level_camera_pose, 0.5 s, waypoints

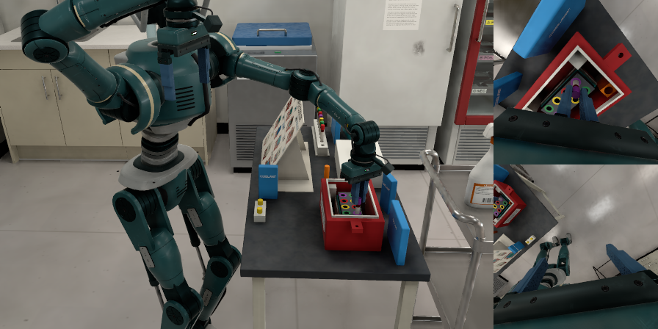R -126 309 952, 0 100 0, -48 0 -88, 110. L 309 746 1211, 0 100 0, -90 0 -44, 15. Base. Camera 880, -1 46 89, 100 2 0
R468577488500600500452500412110 L577686553500600500410500456015 B500500500

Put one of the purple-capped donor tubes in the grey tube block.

R469577488 L577687553499600500410500456025
